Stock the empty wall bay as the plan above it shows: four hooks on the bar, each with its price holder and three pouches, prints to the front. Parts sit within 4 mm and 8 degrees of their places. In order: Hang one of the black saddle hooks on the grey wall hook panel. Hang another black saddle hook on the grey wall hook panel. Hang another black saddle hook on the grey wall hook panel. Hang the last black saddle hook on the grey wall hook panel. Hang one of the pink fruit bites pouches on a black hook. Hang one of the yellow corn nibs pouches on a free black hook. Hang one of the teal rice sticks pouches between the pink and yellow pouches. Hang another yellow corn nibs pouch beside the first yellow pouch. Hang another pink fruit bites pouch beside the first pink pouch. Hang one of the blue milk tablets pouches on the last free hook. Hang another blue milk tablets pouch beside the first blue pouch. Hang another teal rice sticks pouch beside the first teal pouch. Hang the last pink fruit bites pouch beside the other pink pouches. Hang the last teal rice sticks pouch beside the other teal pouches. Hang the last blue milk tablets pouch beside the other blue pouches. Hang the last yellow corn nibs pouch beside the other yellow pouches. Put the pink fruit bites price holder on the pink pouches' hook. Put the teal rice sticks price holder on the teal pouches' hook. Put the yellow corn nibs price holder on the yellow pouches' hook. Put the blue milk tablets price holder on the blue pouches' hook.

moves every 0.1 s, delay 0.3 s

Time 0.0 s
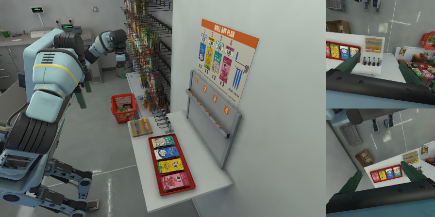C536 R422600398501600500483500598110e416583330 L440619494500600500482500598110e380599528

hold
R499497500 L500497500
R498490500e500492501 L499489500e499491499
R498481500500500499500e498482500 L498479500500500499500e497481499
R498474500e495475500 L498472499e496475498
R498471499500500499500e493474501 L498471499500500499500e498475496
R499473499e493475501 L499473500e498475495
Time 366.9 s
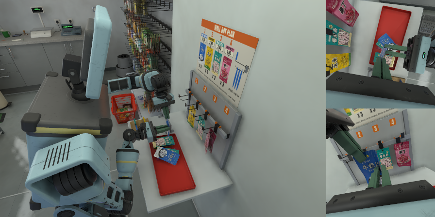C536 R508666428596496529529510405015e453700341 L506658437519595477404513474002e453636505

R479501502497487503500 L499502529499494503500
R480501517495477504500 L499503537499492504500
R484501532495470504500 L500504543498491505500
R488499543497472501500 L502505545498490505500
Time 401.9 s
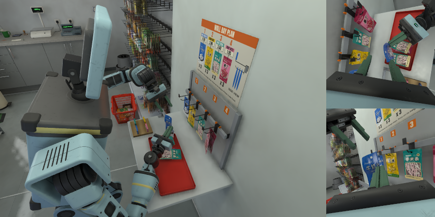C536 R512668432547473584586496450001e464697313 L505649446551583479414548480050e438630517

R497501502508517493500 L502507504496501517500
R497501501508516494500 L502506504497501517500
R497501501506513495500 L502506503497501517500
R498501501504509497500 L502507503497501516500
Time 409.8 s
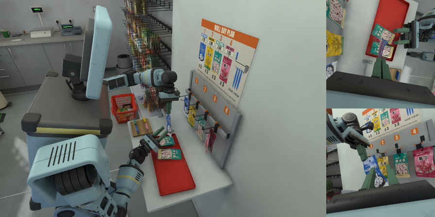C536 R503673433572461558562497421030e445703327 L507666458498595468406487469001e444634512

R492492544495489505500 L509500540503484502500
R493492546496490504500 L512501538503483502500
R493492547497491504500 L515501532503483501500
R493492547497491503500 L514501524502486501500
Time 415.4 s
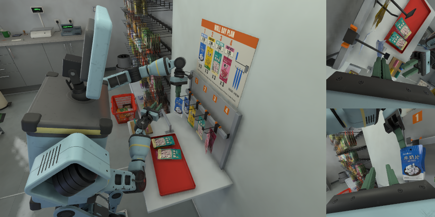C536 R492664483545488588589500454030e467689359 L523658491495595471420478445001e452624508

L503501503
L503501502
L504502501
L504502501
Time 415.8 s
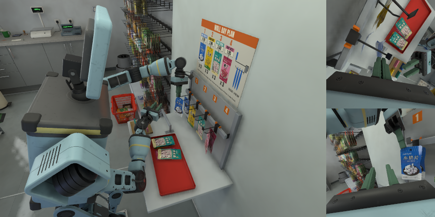C536 R492664483545488588589500454030e467689359 L524658491495595471420478445001e453624507

L504502501
L503502501
L503502501
L503502501
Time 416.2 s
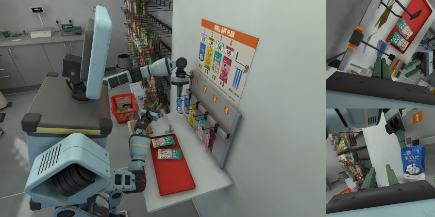C536 R492664483545488588589500454030e467689359 L526659492494595471420478445001e454624506

hold
hold
hold
hold
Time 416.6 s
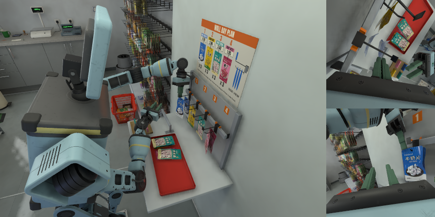C536 R492664483545488588589500454030e467689359 L527660493494595471420478445001e455624505

hold
hold
hold
hold
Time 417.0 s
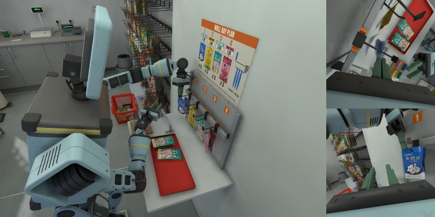C536 R492664483545488588589500454030e467689359 L527660493495595471420478445001e455624504

hold
hold
L501502501501501497500
L503503502501503493500
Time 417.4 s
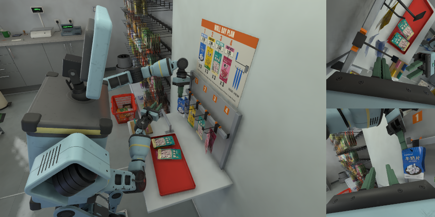C536 R492664483545488588589500454030e467689359 L527660493495595471420478445001e455624504

L506503503502505489500e489502510
L510503504503506487500
L511502504504506488500
L512502504503506490500
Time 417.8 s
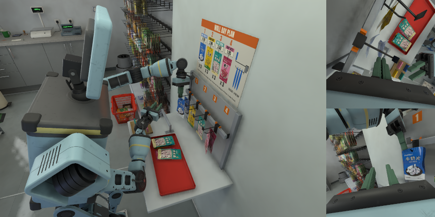C536 R492664483545488588589500454030e467689359 L528660493499596472418483446001e454625506

L510500504502505492500
L507500503501503494500
hold
hold
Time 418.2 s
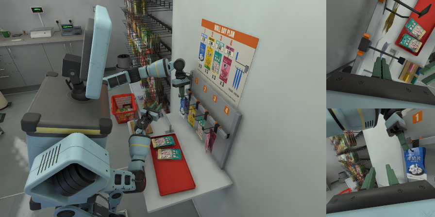C536 R492664483545488588589500454030e467689359 L532661495513596476411500453001e451626509

L501500500501500500500
hold
L500500500
hold
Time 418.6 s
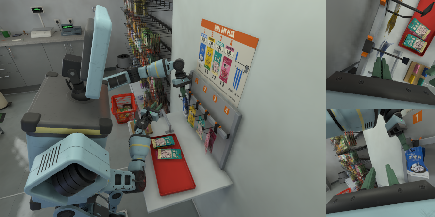C536 R492664483545488588589500454030e467689359 L534661495517596476410505456001e450626509

hold
hold
hold
hold
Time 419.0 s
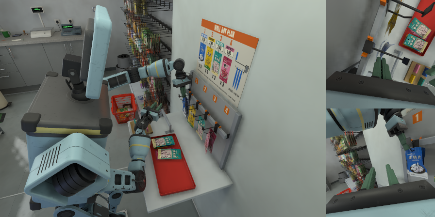C536 R492664483545488588589500454030e467689359 L534661495517596477410506456001e450626509

L500500500500498500500
L500500500499495499500
L500501499499491499500
L500501499500489499500
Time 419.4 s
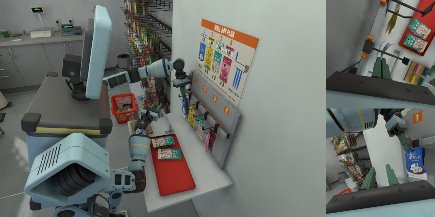C536 R492664483545488588589500454030e467689359 L534661495517596477410505456001e450626509

L501500499500488498500
L501499500499487498500
L500500500499490498500
L500500500500493499500
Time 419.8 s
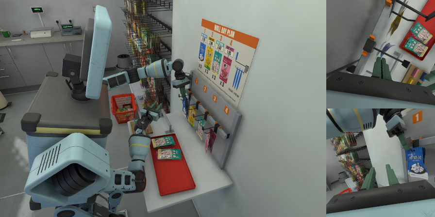C536 R492664483545488588589500454030e467689359 L534662495521595479416506446001e448627510

hold
hold
hold
hold
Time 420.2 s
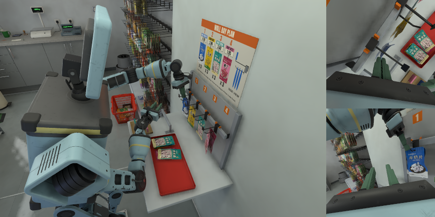C536 R492664483545488588589500454030e467689359 L534662495526595482425508434001e446628512

hold
hold
hold
hold
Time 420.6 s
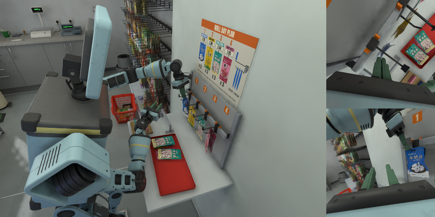C536 R492664483545488588589500454030e467689359 L535662495526595482426508433001e446628512

hold
hold
hold
hold
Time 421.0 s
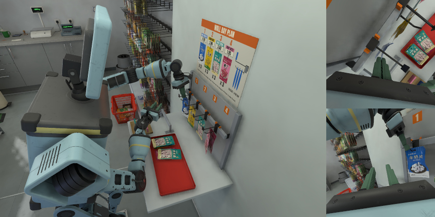C536 R492664483545488588589500454030e467689359 L535661495526595482426508433001e446628512

hold
hold
hold
hold
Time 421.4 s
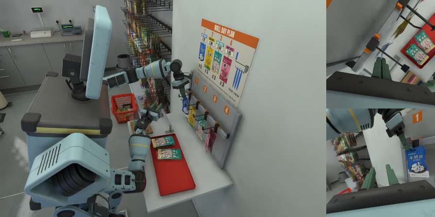C536 R492664483545488588589500454030e467689359 L535661495526595482426508433001e446628512

hold
hold
hold
hold
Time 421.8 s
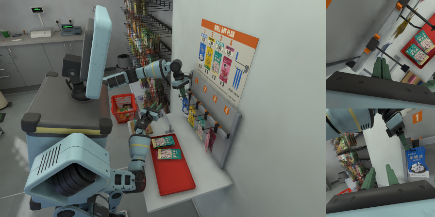C536 R492664483545488588589500454030e467689359 L535661495526595482426508433001e446628512

hold
hold
hold
hold
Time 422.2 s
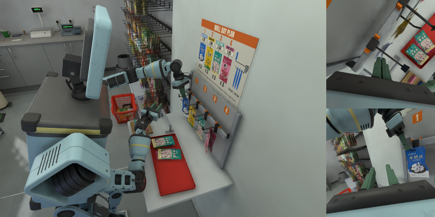C536 R492664483545488588589500454030e467689359 L535662495526595482426508433001e446628512

hold
hold
hold
hold
hold
